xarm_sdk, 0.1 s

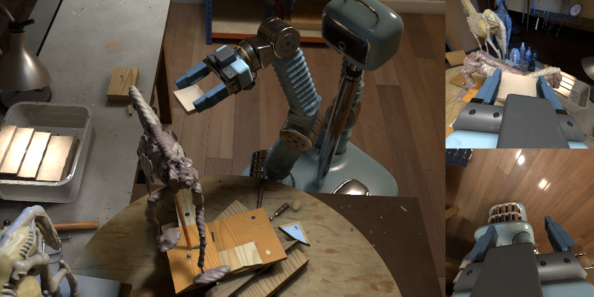R 425 -203 917, 0 0 -100, 0 -100 0, 94. L 54 509 1251, 17 95 -26, 97 -20 -11, 70. Camera -478 920 1933, 44 -42 -79, -67 -74 2
right.set_servo_cartesian([424.7, -203.1, 916.7, -180.0, 0.1, 0.0])
right.set_gripper_position(850)
left.set_servo_cartesian([54.3, 508.8, 1250.6, -157.0, -73.8, 55.9])
left.set_gripper_position(633)

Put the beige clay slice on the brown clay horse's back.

right.set_servo_cartesian([424.5, -203.0, 916.8, -180.0, 0.1, 0.0])
left.set_servo_cartesian([48.7, 530.7, 1249.2, -144.5, -73.3, 40.4])
left.set_gripper_position(617)
